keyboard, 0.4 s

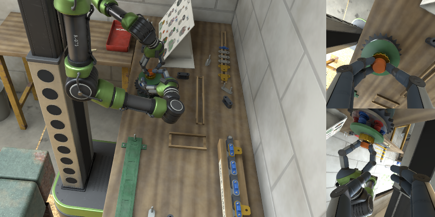R 14 883 1025, -61 23 76, -66 39 -64, 43, tips 0 -31 146, 12 30 146, -12 30 147. L 21 938 1131, -5 100 -2, 94 5 35, 21, tips 0 18 143, 12 -20 146, -12 -20 146. Base. Camera 1894, 6 72 69, 100 -8 0

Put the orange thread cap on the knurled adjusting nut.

L> z4 thumb 0 26 12 index 0 -23 8 middle 0 -22 8
